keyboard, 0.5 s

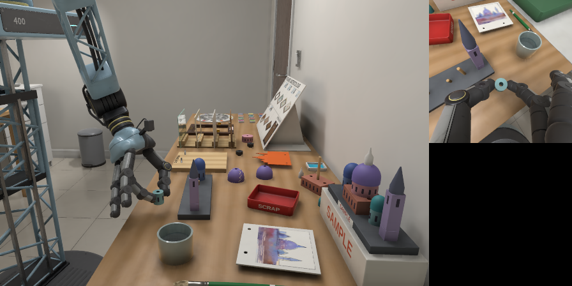R -145 340 699, 50 75 -43, -61 -4 -79, 20, tips 0 -22 175, 30 106 171, 0 21 178, -30 106 171. Base. Camera 410, 0 30 96, 100 1 0

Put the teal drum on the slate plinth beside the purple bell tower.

> d62 r17 w70 e30 x15 index 0 -4 2 ring 0 -4 1
